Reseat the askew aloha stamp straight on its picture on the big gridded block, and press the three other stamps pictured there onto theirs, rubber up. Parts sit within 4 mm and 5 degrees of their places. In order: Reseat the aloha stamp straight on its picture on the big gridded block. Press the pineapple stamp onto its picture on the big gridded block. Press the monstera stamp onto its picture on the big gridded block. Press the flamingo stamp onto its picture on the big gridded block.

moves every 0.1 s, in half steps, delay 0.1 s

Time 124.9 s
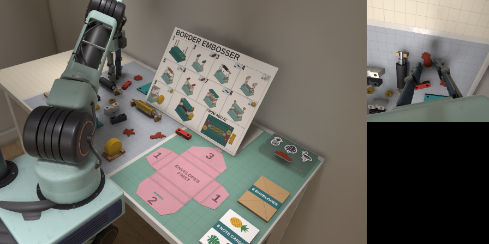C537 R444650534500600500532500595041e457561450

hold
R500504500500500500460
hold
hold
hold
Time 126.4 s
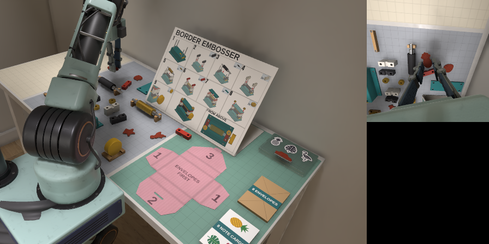C537 R446634526500600501542499591026e459548443

R532490388497528501500
R536498383497530501500
R542500385497530501500
R551500394496528500500
R565500403496528499500
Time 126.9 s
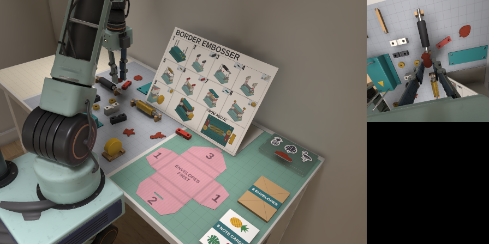C537 R455632496500600501565499576026e464524419

R575500410498530499500
R583500413497530501500
R587500417497528501500
R588502421498528499500
R588500421498530499500
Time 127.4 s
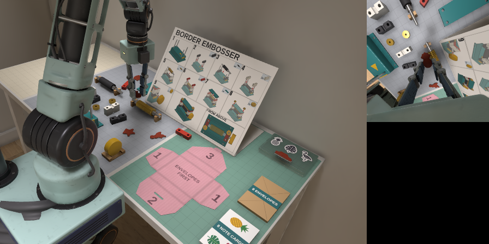C537 R477632472499600501583500556026e466514401

R589500419498530499500
R589500419498528499500
R586500420498528499500
R589500419498530499500
R588500421498530499500
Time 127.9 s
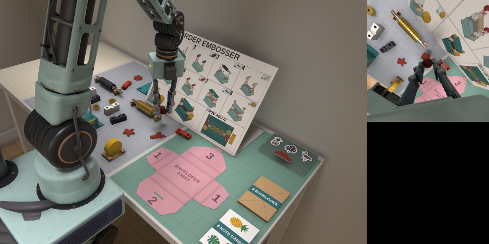C537 R501632450499600500595501531026e467510389

R588500421499528497500
R588500421501528498500
R588500421500528500500
R590500420498530499500
R588500421498530499500
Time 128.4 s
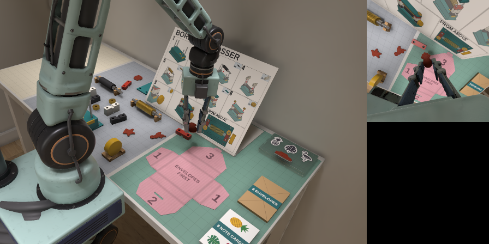C537 R525632428499600501600501504026e471509383

R588500421499528497500
R588500421498528499500
R589500424498530499500
R593500430499528497500
R598500455499528497500
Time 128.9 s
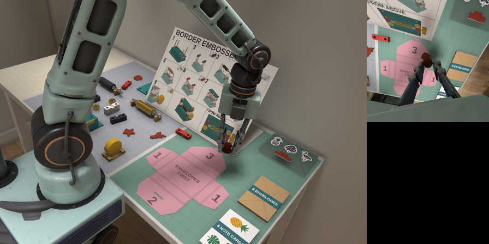C537 R549632406499600500597501476026e481512381

R605500495498530499500
R604502536498530499500
R590502571499528497500
R577500592501528496500
R571500596501528498500
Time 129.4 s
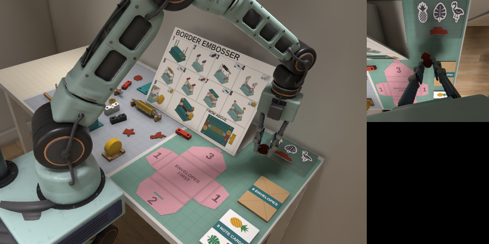C537 R575632412499600500587501451026e499523387

R564504588501526498500
R558504581501524498500
R547508566501518496500
R539512552501512498500
R527518535501506498500
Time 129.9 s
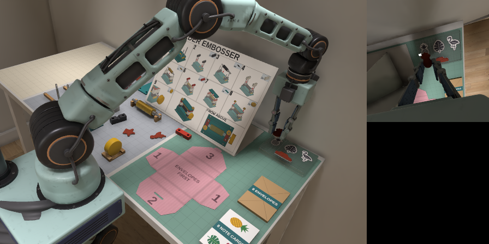C537 R591634433499600500575500434026e512540400

R514520519
R506516507
hold
hold
hold
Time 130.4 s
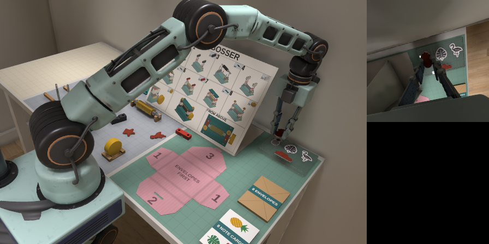C537 R594637437500600500574500432026e515546403

R498514499
R498530499
R498536499
R498528499
R498520499
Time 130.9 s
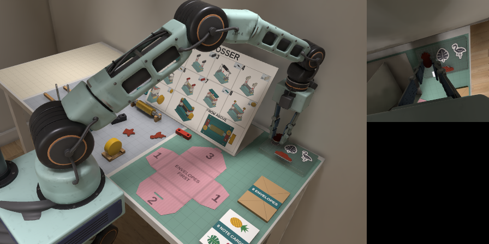C537 R593643437500600500574500432026e516547404

R500514500
R500508500
hold
hold
R500500500500500500510
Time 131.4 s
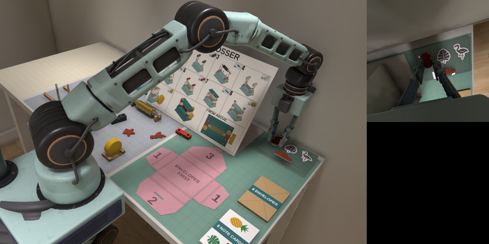C537 R593645437500600500574500432026e516548404

R500500500500500500508
hold
hold
R500496500
R500488500
R500484500
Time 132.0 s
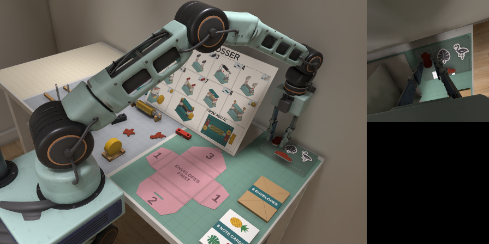C537 R593645437500600500574500432035e516548404

hold
hold
hold
R500500500500500500465
hold
hold
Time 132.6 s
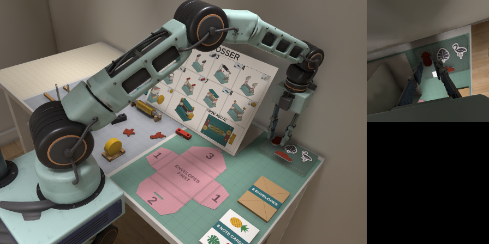C537 R593643437500600500574500432034e516547404

hold
hold
hold
R505502504
R510504513
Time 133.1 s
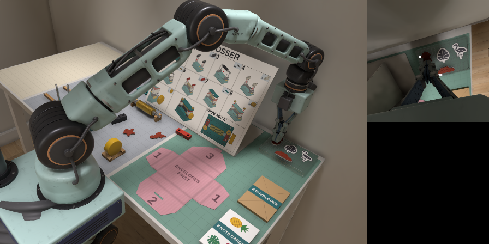C537 R593643437500600500574500432000e516547404

R512506513
R506508507
R502512501
R500520500
R500520500
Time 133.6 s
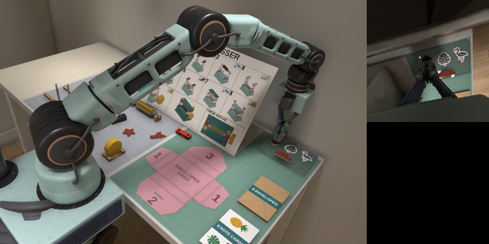C537 R595645439500600500574500432000e518551405

R500524500
R500518500
R500508500
R500498500
R500488500
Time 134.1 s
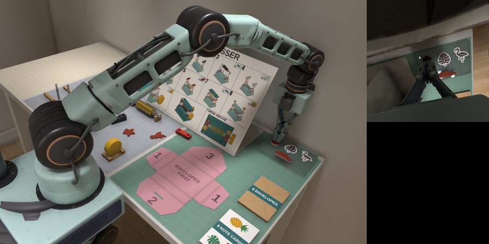C537 R595645439500600500574500432000e518551405

R500482500
hold
hold
hold
R498480499500500500540
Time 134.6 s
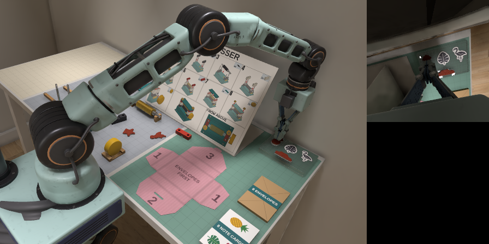C537 R595643439500600500574500432000e517550405

R494462493500500500540
R482454475500500500540
R467462454500500500540
R451472435500500500536e452426470
R440484420e446426463
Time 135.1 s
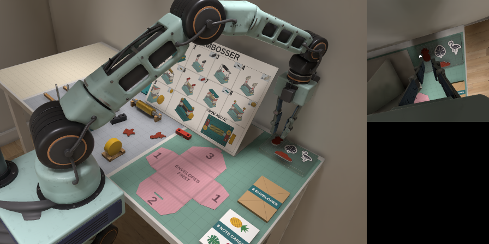C537 R591634434500600500574500432030e513541401

R431494410e444430456
R429498404e446436452
R425500407e445442454
R421500417
R407500441
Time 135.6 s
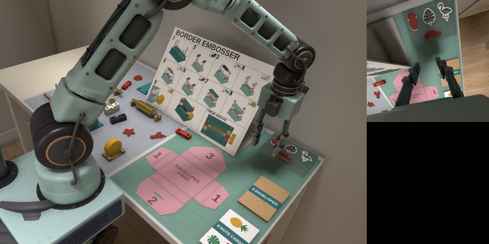C537 R573632410501600500574499432053e497522389

R396500475
R395500520
R402500555
R408500573
R410500580
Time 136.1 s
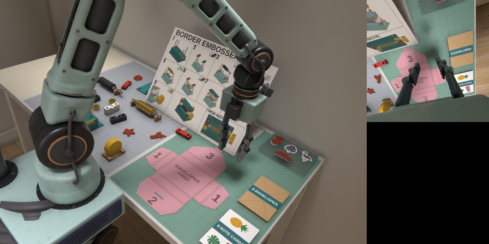C537 R547632408501600500574499432053e479512383

R414500580
R413500582
R411500581501498503500
R414500580
R415500578
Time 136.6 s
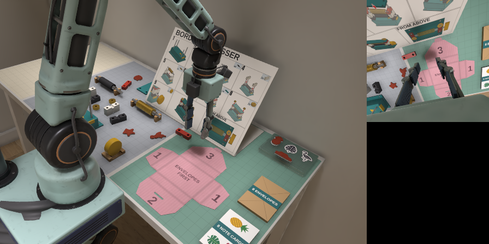C537 R523632430501600500574499433053e469509385

R412500579
R412500579
R415502578
R413500582
R414500580
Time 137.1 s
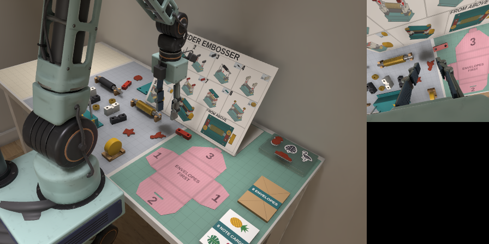C537 R499632452500600500574500433053e464510391

R412500579500500500500
R411500581
R411500581
R417502579
R419500584
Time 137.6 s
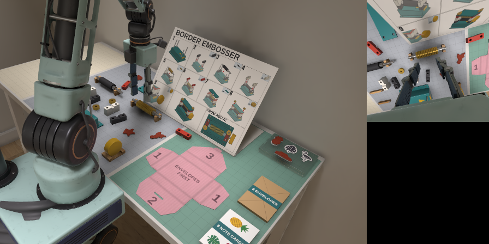C537 R475632473500600499574499433053e460513403

R427500589
R448500602
R473502610
R499502614
R520502616
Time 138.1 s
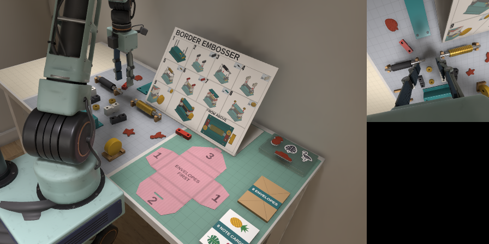C537 R459632499500600499574499433053e457524421

R532502614
R536504609
R533510600
R529518583
R519528559
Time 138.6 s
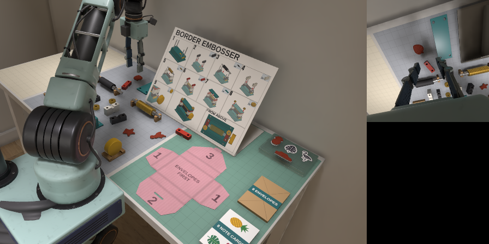C537 R466633529500600499574499433053e460549443

R512536539
R507532520
R503524508
hold
hold
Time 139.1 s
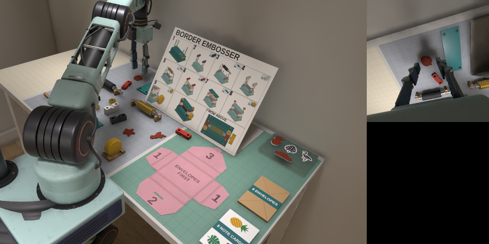C537 R469641538500600500574500433053e461565451

hold
R500500500
R499504502
R497516503
R494528504
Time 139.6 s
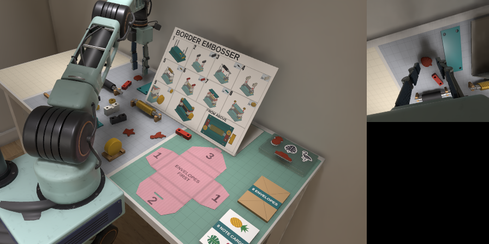C537 R469642538500600500574500433052e461565451

R494534504
R495530502
R498522499
R500514500
R500508500
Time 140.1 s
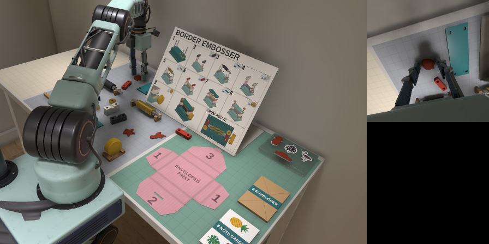C537 R468649539500600500574500433053e460568452

R500504500
hold
hold
R500504500500500500460
R500504500500500500460
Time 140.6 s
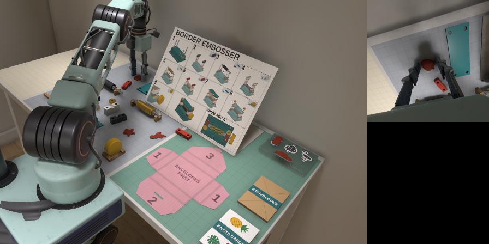C537 R468650539500600500574500433053e460568452

R500504500500500500490
R500504500498500499490
R500504500498500499490
R500504500500500500460
R503504499500500500462
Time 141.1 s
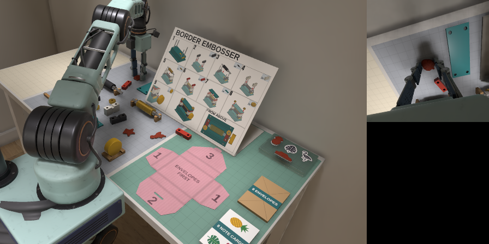C537 R467650539500600500574500433038e460568452

hold
R501496498
R501480498
R500458496
R497442490500502500500
